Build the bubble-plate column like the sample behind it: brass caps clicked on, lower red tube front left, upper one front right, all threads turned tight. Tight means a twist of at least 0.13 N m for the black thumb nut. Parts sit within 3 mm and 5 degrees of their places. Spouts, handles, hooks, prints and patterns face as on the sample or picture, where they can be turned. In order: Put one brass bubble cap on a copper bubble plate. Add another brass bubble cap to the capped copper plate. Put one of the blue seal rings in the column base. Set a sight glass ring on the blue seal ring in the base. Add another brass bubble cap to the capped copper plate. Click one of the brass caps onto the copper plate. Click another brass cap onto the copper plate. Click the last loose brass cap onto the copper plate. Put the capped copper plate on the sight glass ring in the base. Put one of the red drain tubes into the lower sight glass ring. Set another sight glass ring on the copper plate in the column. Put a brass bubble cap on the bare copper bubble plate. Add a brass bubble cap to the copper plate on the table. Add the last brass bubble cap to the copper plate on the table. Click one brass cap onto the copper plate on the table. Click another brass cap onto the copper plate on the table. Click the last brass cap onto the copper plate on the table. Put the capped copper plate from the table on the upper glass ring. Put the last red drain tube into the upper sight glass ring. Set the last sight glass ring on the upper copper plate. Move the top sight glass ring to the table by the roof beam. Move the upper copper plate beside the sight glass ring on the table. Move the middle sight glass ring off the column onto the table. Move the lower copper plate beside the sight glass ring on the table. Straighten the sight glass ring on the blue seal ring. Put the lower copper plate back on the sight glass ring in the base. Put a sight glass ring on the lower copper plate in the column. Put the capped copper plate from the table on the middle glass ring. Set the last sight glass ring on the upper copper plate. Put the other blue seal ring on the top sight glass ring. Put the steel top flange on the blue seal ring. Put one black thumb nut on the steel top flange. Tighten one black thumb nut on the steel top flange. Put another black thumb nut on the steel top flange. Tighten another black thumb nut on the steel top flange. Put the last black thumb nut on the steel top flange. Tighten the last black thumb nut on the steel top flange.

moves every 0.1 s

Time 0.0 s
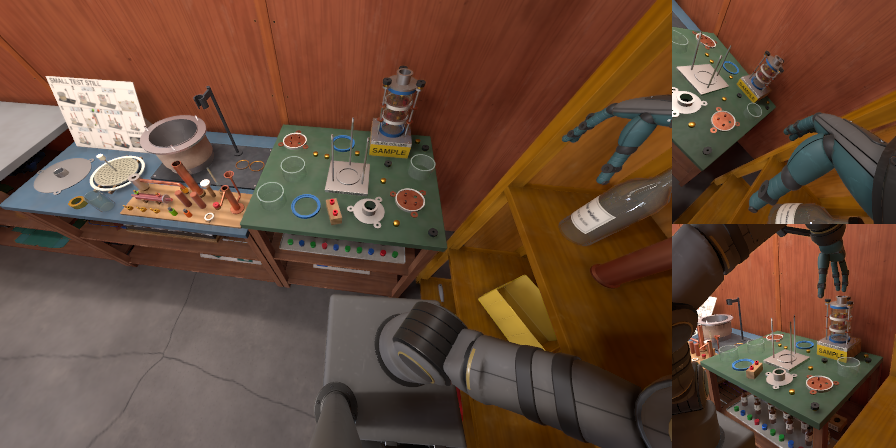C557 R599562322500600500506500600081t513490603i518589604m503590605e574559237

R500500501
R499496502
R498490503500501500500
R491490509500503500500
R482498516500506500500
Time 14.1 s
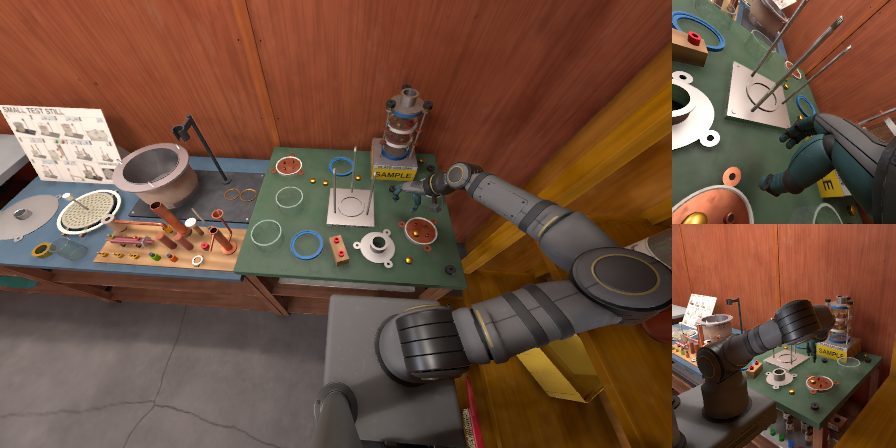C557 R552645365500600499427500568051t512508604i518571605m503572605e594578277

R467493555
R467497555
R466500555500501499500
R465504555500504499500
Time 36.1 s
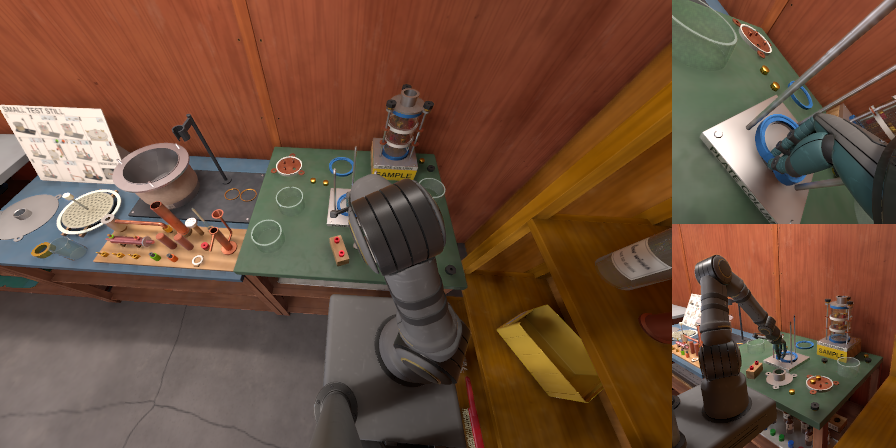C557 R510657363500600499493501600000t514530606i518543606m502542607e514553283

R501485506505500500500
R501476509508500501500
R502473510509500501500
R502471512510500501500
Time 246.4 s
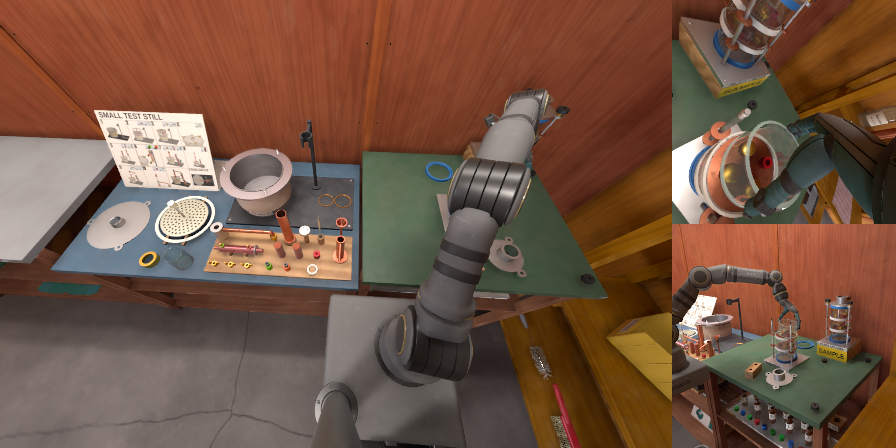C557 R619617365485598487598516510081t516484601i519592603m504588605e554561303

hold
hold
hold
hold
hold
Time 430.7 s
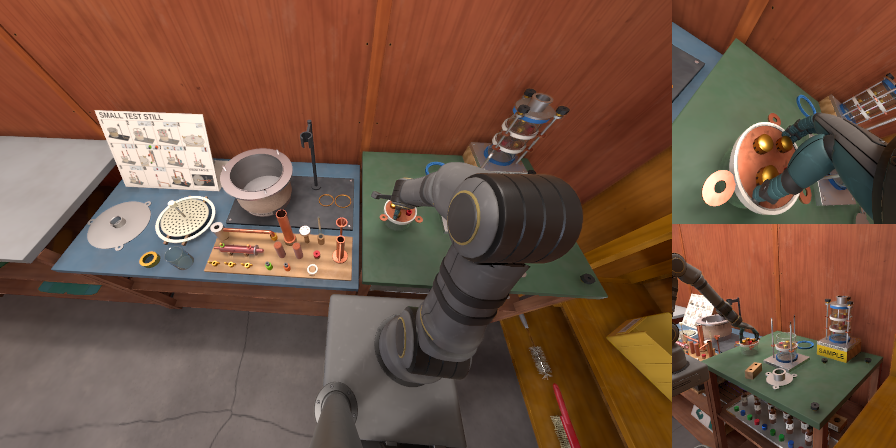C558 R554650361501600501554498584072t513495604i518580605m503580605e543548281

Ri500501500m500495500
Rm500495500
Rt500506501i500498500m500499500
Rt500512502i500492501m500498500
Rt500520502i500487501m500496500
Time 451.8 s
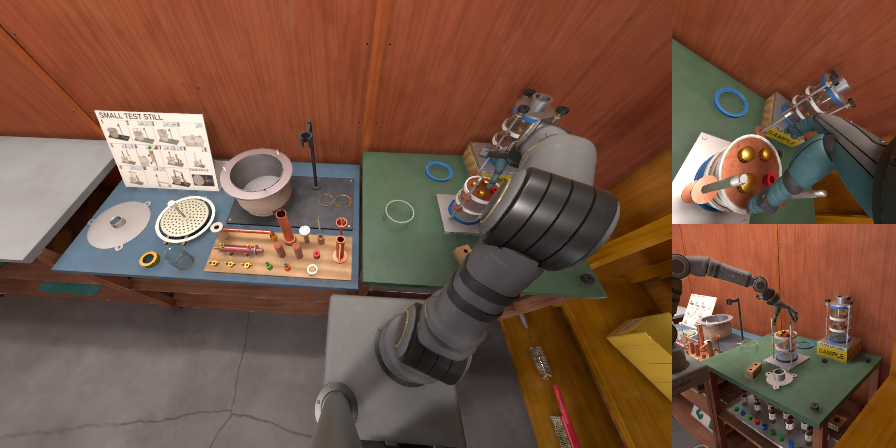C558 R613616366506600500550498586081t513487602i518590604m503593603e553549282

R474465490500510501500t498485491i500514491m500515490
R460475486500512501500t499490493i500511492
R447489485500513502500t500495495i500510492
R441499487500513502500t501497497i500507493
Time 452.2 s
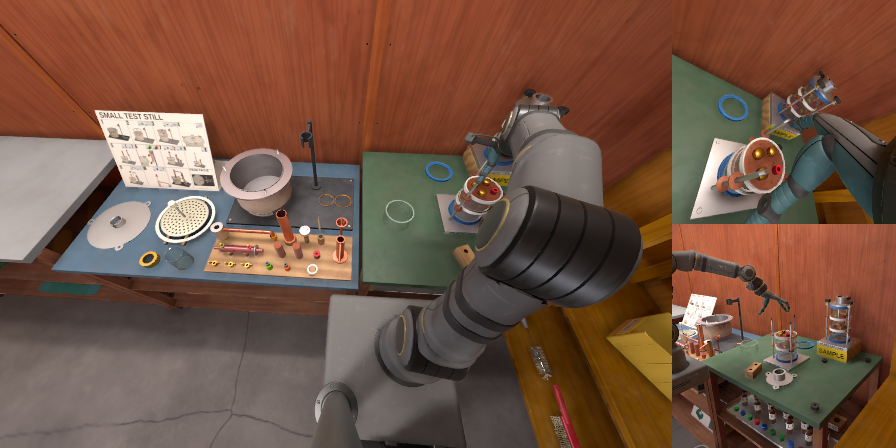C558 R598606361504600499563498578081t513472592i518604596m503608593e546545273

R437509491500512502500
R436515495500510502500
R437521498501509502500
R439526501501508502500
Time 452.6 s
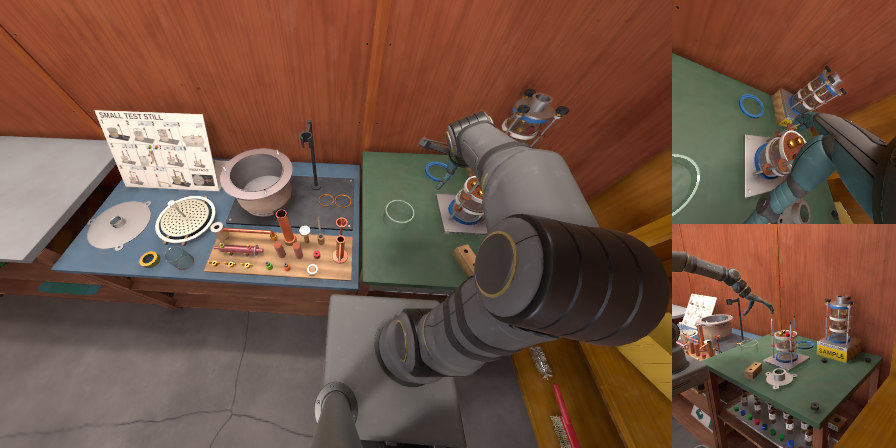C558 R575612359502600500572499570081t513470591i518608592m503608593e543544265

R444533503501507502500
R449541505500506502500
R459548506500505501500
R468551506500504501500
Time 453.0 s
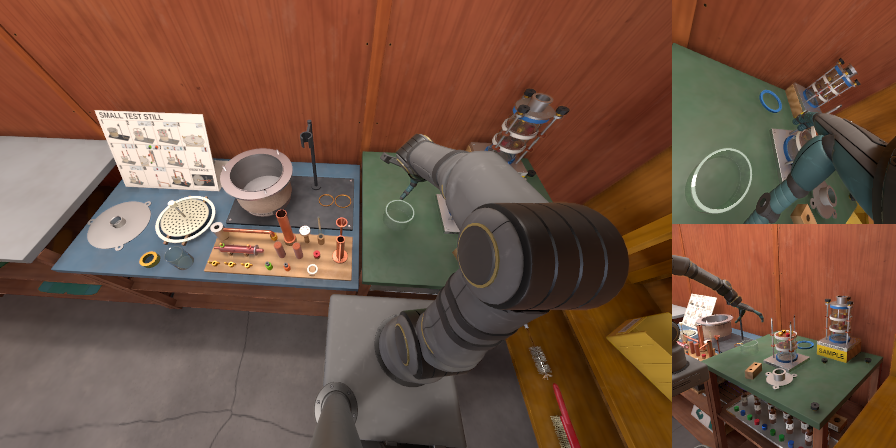C558 R558626361501600500577499564081t513470591i518608592m503608593e541545270

R479549504500503501500
R488542502
R495532501500501501500
R499521500
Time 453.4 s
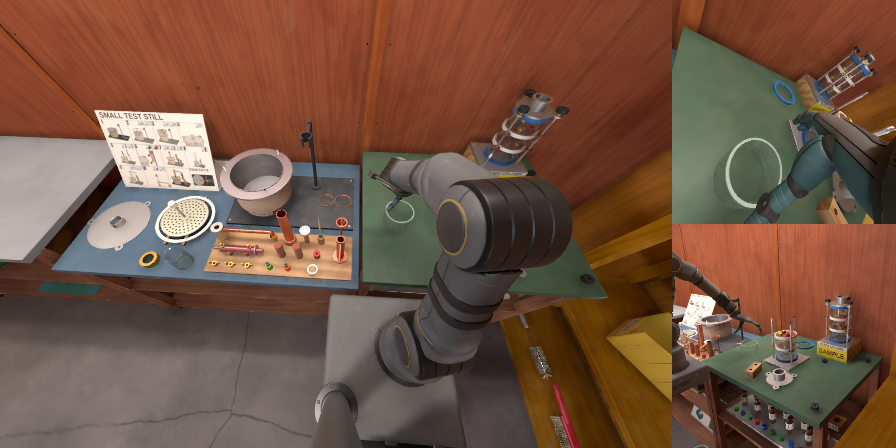C558 R554640361500600500578500563081t513470591i518608592m503608593e539547279

R500511500
hold
hold
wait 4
R501511501500501500500t500505504i500495504m500495504
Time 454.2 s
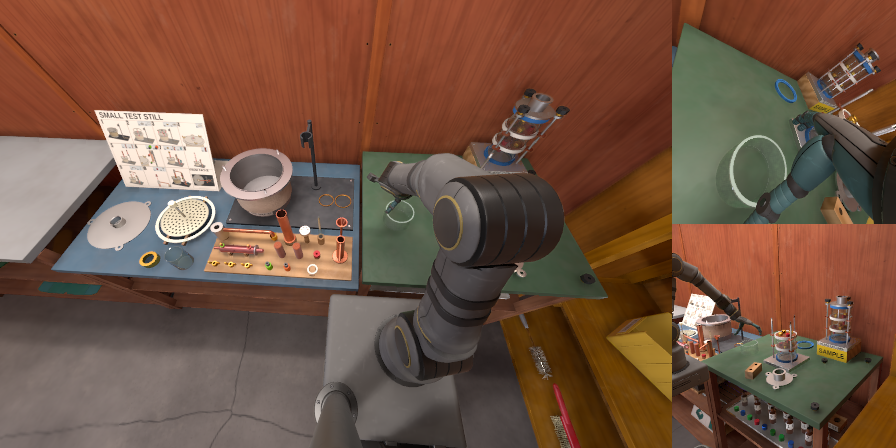C558 R553643361500600500578500562081t513470591i518608592m503608593e539547281

R501521501
R501530501500501500500i500495504m500495504
R501530500i500495504m500495504
R501526500i500495504m500495504
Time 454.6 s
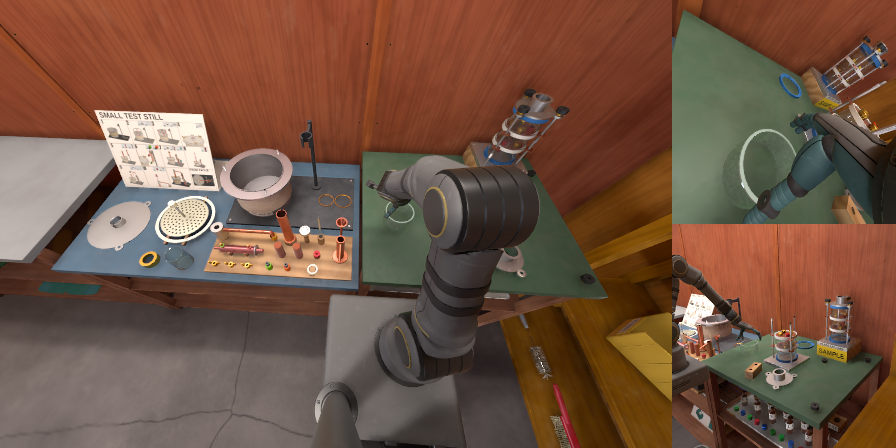C558 R554651361500600500579500561081t513475595i518602596m503602598e537550287

R501519500t500502501i500494504m500494504
R501511500t500503502i500493504m500494503
Rt500504502i500493504m500494503
Rt500504503i500494504m500494503
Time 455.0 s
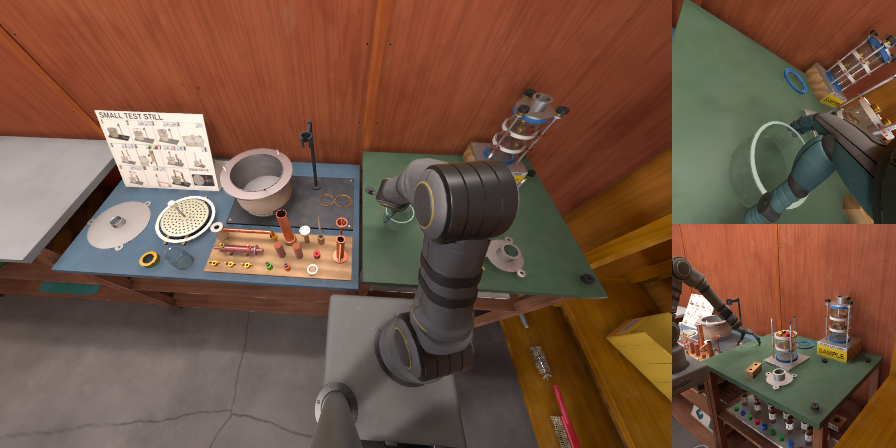C558 R554656361500600500579500561081t513478597i518595601m503595602e536552290

Rt500504503i501500500m500495503
Rt500499499i500501499m500495502
Ri500500499m500495501
Rm500495501
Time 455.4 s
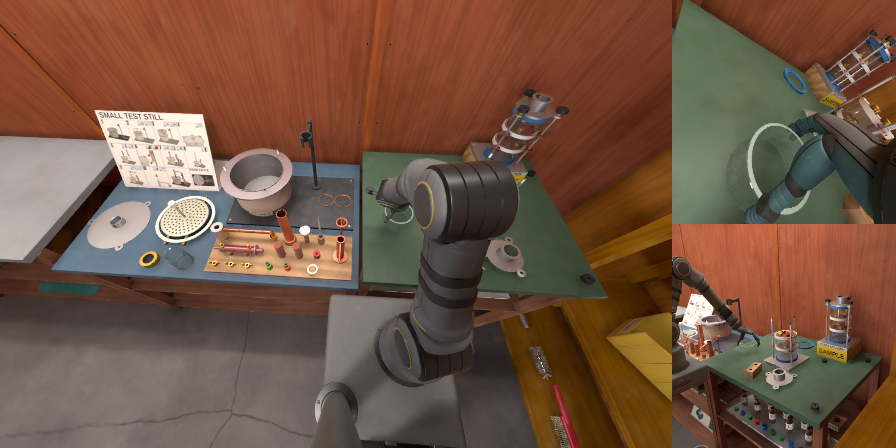C558 R554656361500600500579500561081t513478597i518595602m503589605e536552290

Rm500495500
Rt499502501i500495502m500499500
Rt499506503i500491503m500498500
Rt499510505i500489504m500497501
Rt500511505i500489504m500495501
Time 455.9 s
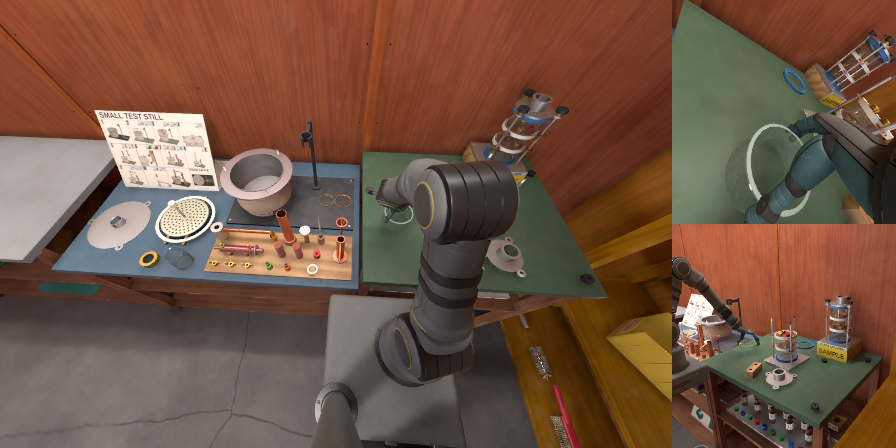C558 R554656361500600500579500562081t513480598i518592603m503587605e536551290

Rt500510504
hold
hold
R500493501
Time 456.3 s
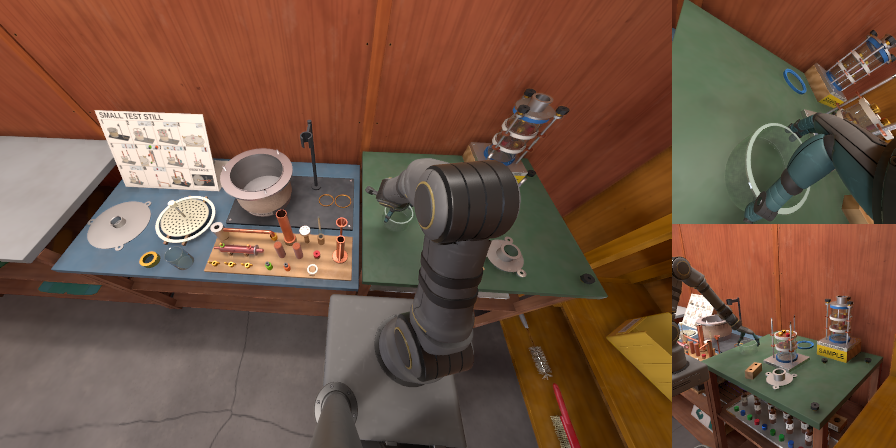C558 R554656361500600500579500562081t514481599i518592603m503587605e536551290

R501482501
R502466502
R505454502500499500500t498507502m500494501
R508444503500498500500
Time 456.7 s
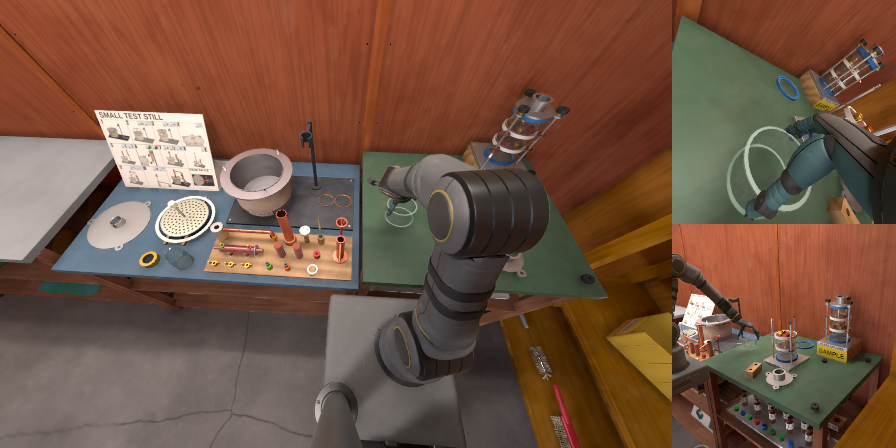C558 R554647362500600500579500562081t514483600i518589604m503588606e538549284

R513439504500497500500t498505501m501492500
R519438506500496500500
R525440507500495500500
R530443508500494500500
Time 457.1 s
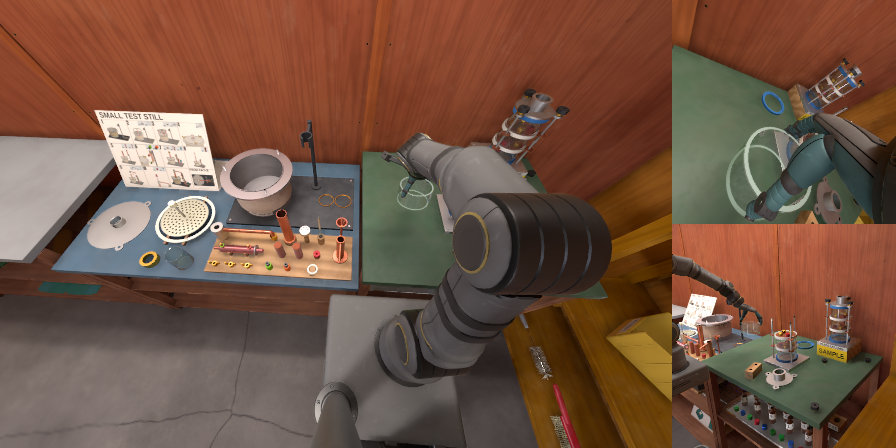C558 R561623364500600500575500566081t513483599i518589604m504588605e541545273

R534445509500493500500
R539449509500493500500
R544452509500494499500
R548456508500494499500
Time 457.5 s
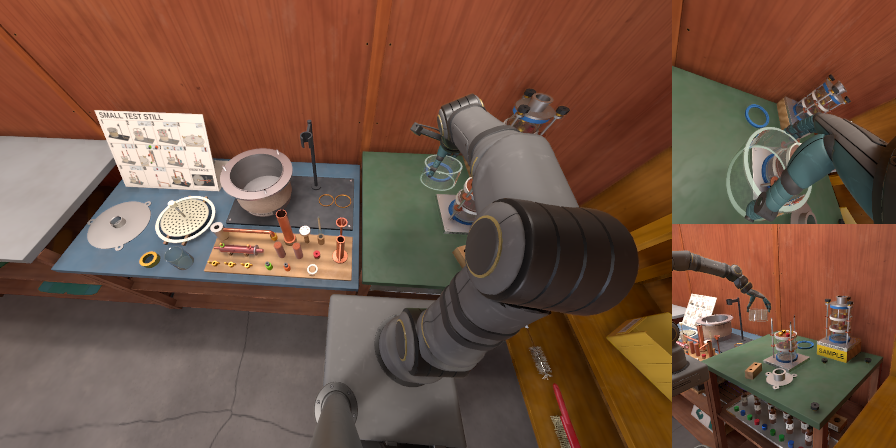C558 R573607367499600501570500571081t513483599i518589604m504588605e543545270

R550459507500494499500
R554464506500495500500
R556468505500495500500t499505502i499494502m500492501
R557478502500495500500
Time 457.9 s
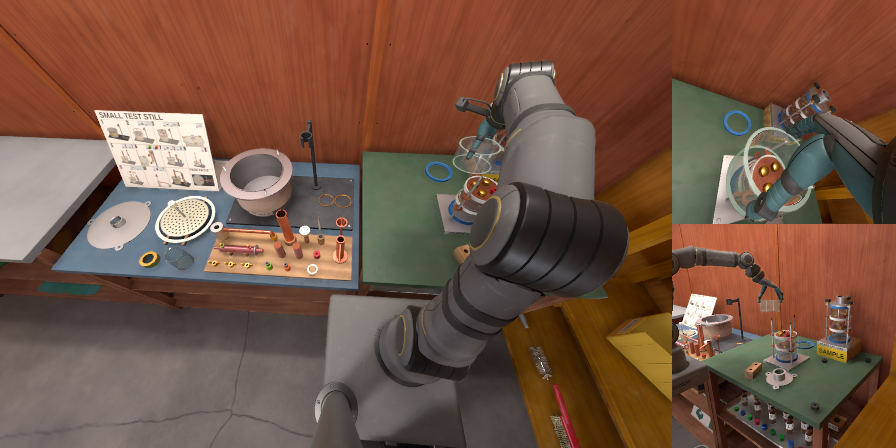C558 R594593369499600500565500576081t513482600i518589604m503587605e546546275

R555489499500495499500
R549506496500496499500
R540521495500496499500
R528537494500497500500
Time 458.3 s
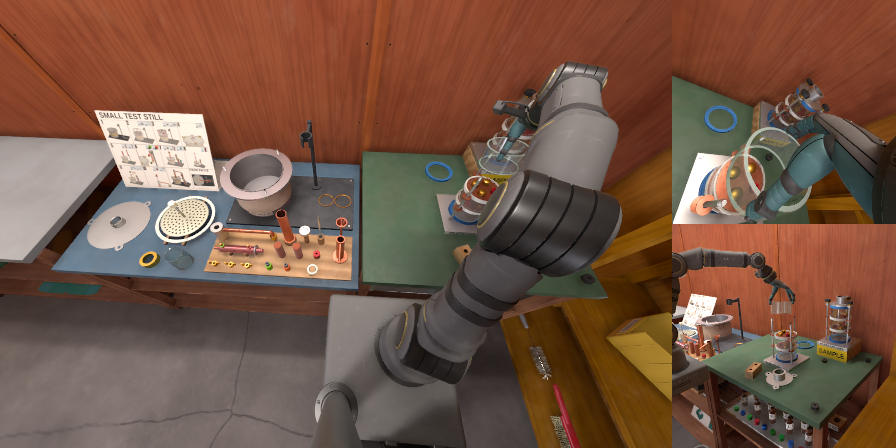C558 R610595367500600500561500579081t513482600i518589604m503588606e551548280

R518546495500497500500
R510547496t499504501
R505541498
R501530499
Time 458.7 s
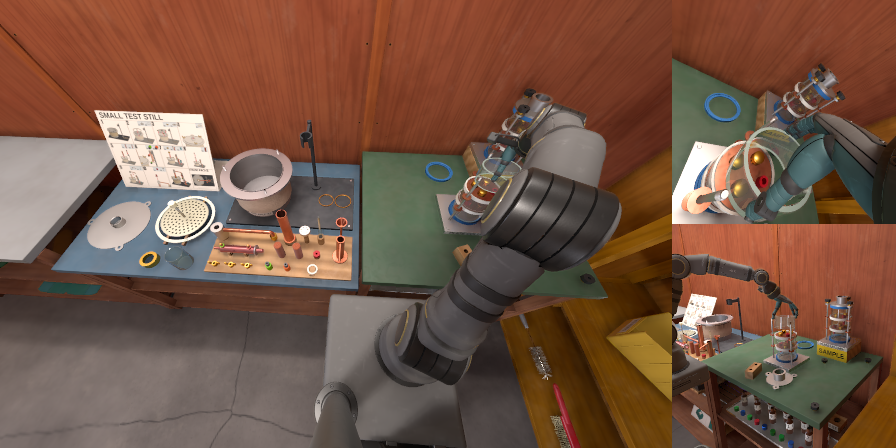C558 R614611366500600500559500581081t513482599i518588605m503587606e554549282

R500519500
R500509500
hold
R500501500
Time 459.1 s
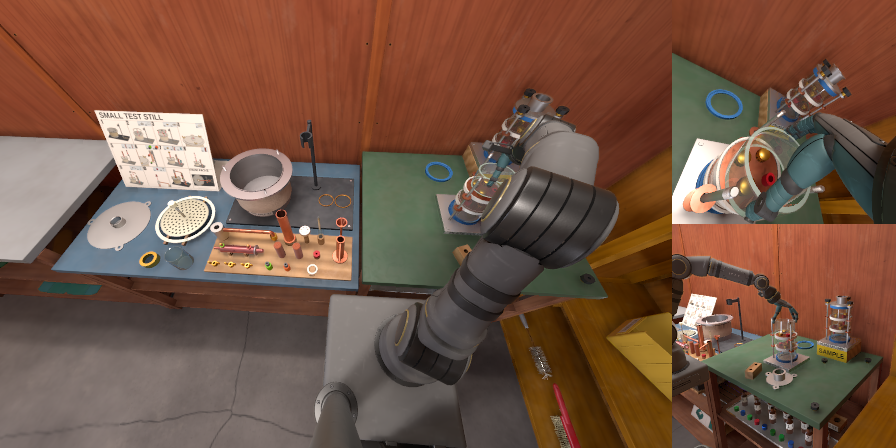C558 R614615366500600501559500581081t513482599i518588605m503587606e554550283

hold
hold
Ri499496501
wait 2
R500501501502499501500
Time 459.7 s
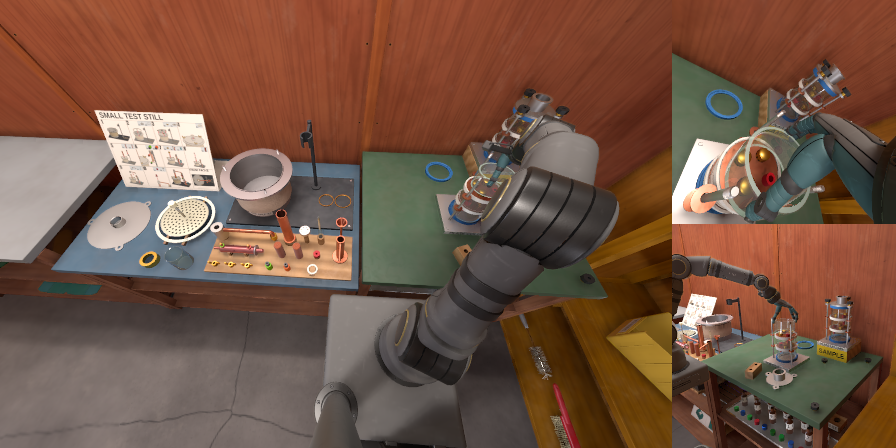C558 R614615366500600501559499580081t513482599i517588604m503587606e554550283

R500501501505499501500
R500502501507500501500
R501501501508500501500
R500501501507500501500
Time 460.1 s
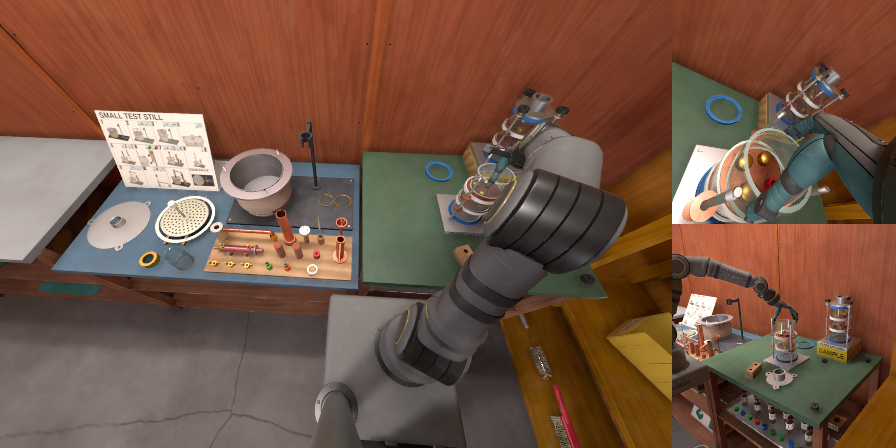C558 R614616367499600508559494581081t513482599i517588605m503587606e554549281

R501502500506500501500
R500505500504500501500
R501505500
R500504500
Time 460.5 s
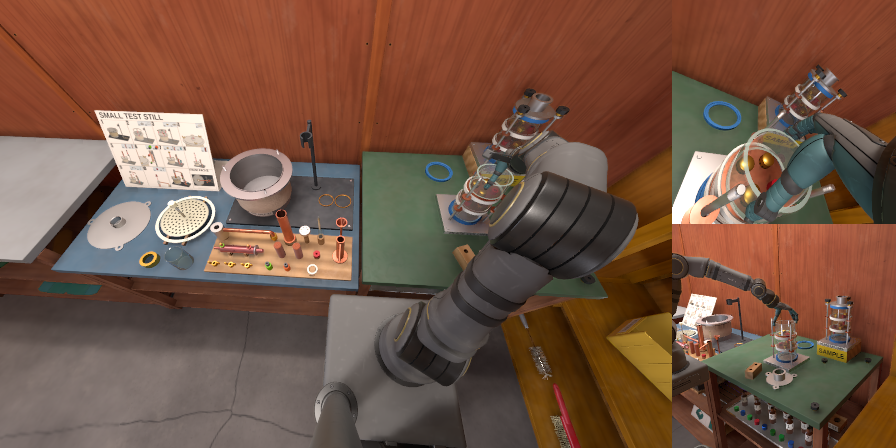C558 R614617367498599514559490580081t513482599i517587605m503587606e555549280

hold
R500500500
hold
hold
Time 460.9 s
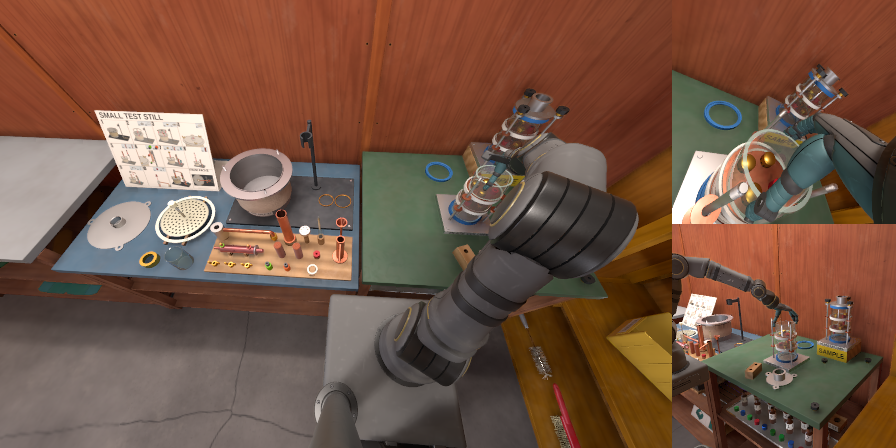C558 R614618367498599514559490580081t513482599i517587605m503587606e555549280

hold
hold
R500499501
R499498503t498505502i501498501
R498499503
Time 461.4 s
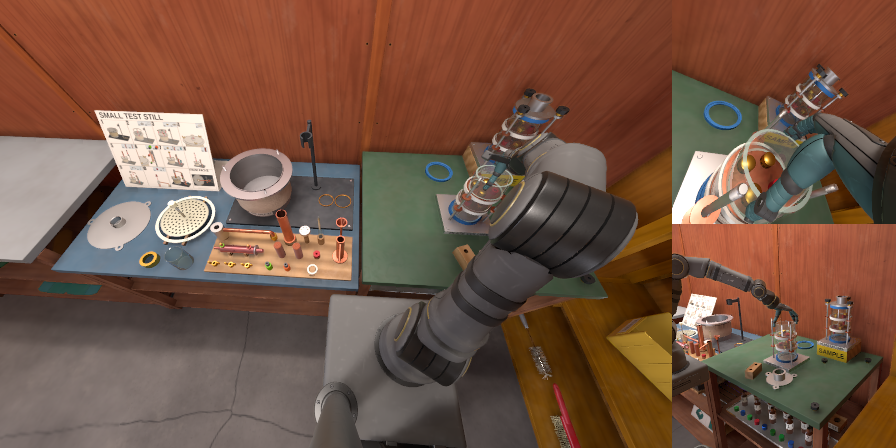C558 R614618367498599514559490580081t513482599i517587605m503587606e555549280

R498499503
R499500502
hold
hold
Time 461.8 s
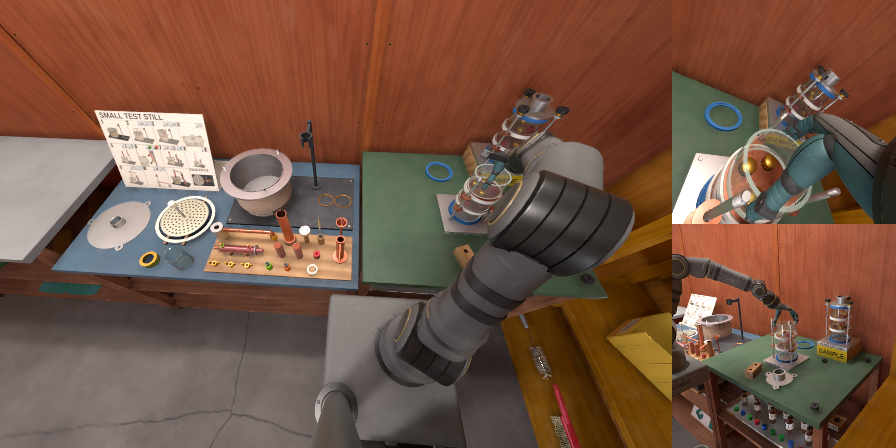C558 R613618368498599514559490580081t513482600i518588605m503587606e555549281

hold
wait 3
R499499500
R499499499
R499500498501500500500
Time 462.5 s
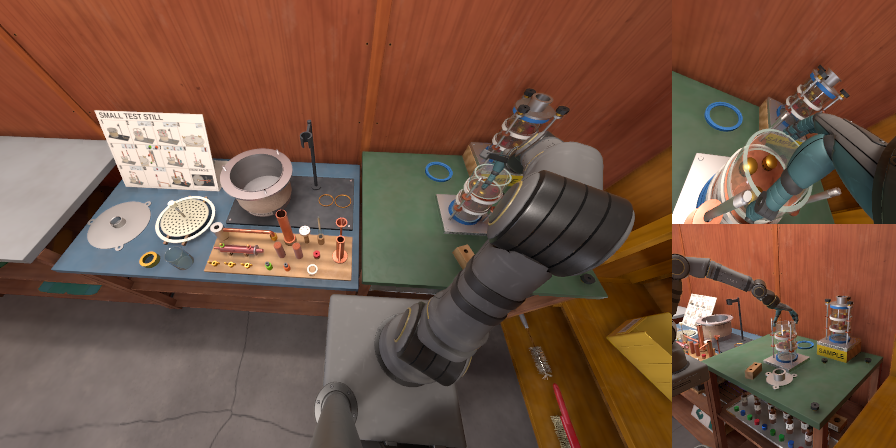C558 R613618368498599514559490580081t513482600i518588605m503587606e555549281

R501501498
R502501498502501500500
R502501498502501501500t500505501i499497501
R501501498503501501500
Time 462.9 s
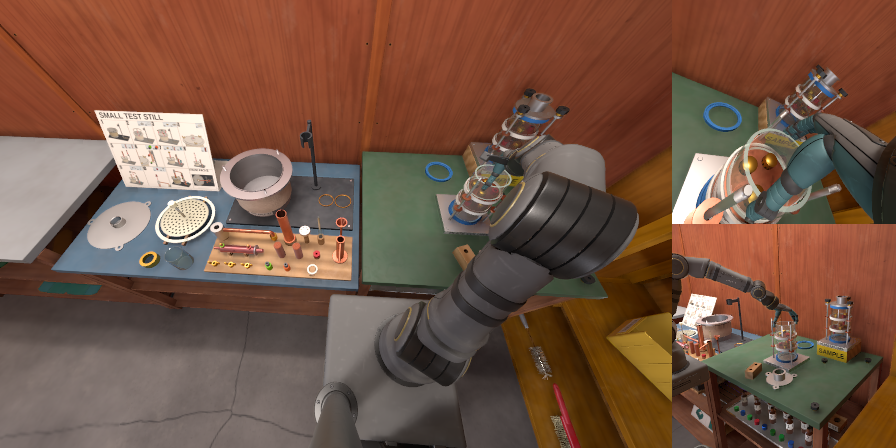C558 R614618367498599516559489580081t513482600i518588605m503587606e555549280

R501501498503500501500
R501501499
hold
hold
